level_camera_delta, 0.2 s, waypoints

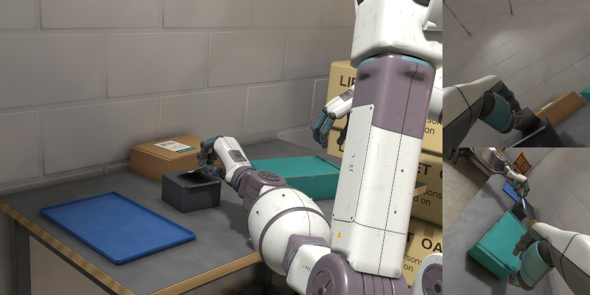R 356 425 1642, -9 96 27, -92 2 -39, 37, tips 21 29 153, 30 87 155, 6 86 154. L -3 442 1382, -49 51 71, 28 86 -42, 0, tips 22 -50 152, 30 -66 154, 6 -66 154. Base. Camera 571, 2 27 96, 100 -6 0

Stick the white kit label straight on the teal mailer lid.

R499500501500500500501t500500500i500500500m500500500 L516462514500500500500t501493498i500505498m500504498 B500500500
